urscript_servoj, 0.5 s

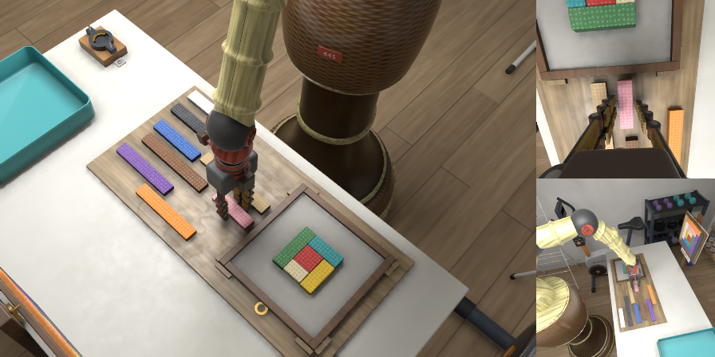R joints 4 41 37 79 0 22 -74, 607 -44 37, 1 0 -100, 94 -35 1, 39. Torso joints 376. Base. Camera 1104 232 1093, -48 -19 -86, -42 90 3
servoj([0.0764, 0.7121, 0.6473, 1.3865, -0.0073, 0.3848, -1.2847])
rq_move(180)
set_torso([0.376])
set_base([0.000, 0.000, 0.0000])

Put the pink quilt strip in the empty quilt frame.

servoj([0.0759, 0.7120, 0.6470, 1.3864, -0.0077, 0.3850, -1.2838])
rq_move(211)
